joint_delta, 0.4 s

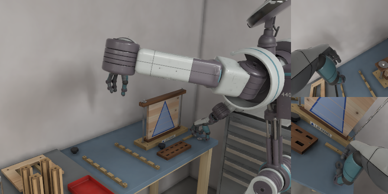R joints 57 64 -94 122 8 -59 89, 483 -253 3, 0 0 -100, 100 -2 0, 25, tips 24 27 133, 25 90 136, 9 54 93. L joints 121 57 -115 112 64 -58 64, 702 247 382, 1 0 -100, -100 2 -1, 54, tips 21 -21 153, 30 -95 155, 5 -95 154. Torso joints 556. Base. Camera -468 1262 894, 65 -68 -33, -72 -70 3

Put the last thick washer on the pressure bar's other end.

R497497500498497500501499t500499500i500499499m500500500 L500500500500500500500501t500500500m500499500
